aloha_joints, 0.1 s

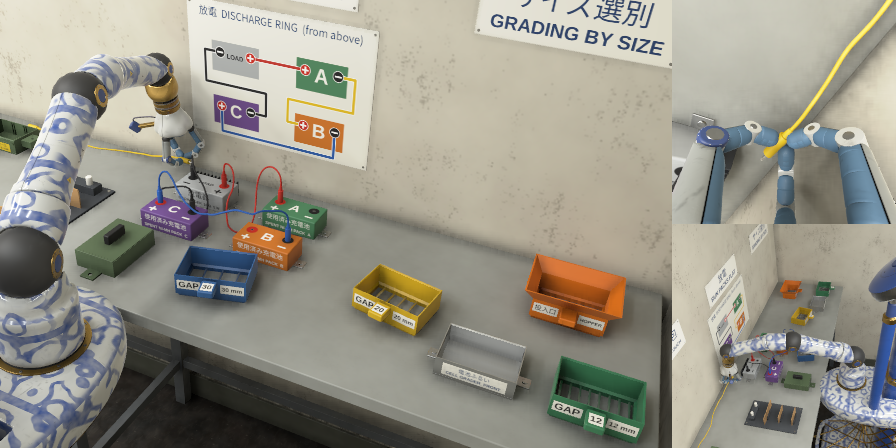R joints -23 58 -16 50 6 65 13, 703 143 883, 17 -11 -98, 98 0 18, 9, tips 0 -15 132, 10 7 131, -7 7 131. Torso joints 473. Base. Camera -562 -755 1690, 79 30 -54, 39 -92 6
[-0.394, 1.007, -0.287, 0.868, 0.103, 1.142, 0.231, 0.06, 0.000, -0.015, 0.132, 0.010, 0.007, 0.131, -0.007, 0.007, 0.131, 0.473, 0.000, 0.000, 0.000]

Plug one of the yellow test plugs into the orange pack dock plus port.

[-0.399, 0.985, -0.288, 0.887, 0.100, 1.146, 0.231, 0.00, 0.000, -0.006, 0.126, 0.002, -0.002, 0.124, -0.004, -0.002, 0.126, 0.473, 0.000, 0.000, 0.000]
